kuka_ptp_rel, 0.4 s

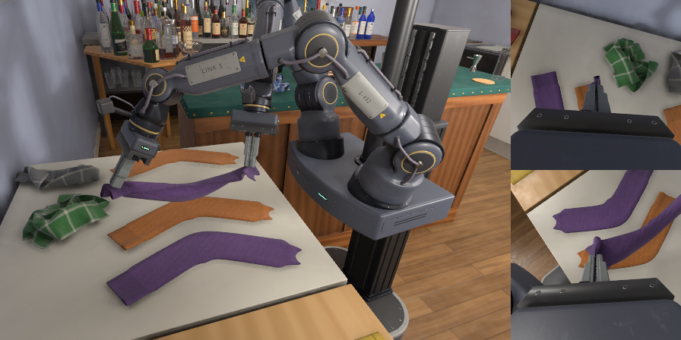R joints -13 25 24 118 -35 28 5, 394 33 921, 26 39 -88, 83 -56 0, 3. L joints -29 57 -10 60 -33 46 45, 695 17 922, 53 5 -85, 10 -99 0, 3. Torso joints 444. Base. Camera 685 681 1301, -37 -79 -49, -91 40 4

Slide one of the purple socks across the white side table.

R: PTP_REL {A1 -10.58, A2 8.12, A3 -4.75, A4 -6.58, A5 -4.68, A6 -0.33, A7 9.35}
R: GRIP(0.0)
L: PTP_REL {A1 5.68, A2 -3.63, A3 -0.02, A4 5.16, A5 0.14, A6 -4.97, A7 -4.53}
L: GRIP(0.0)
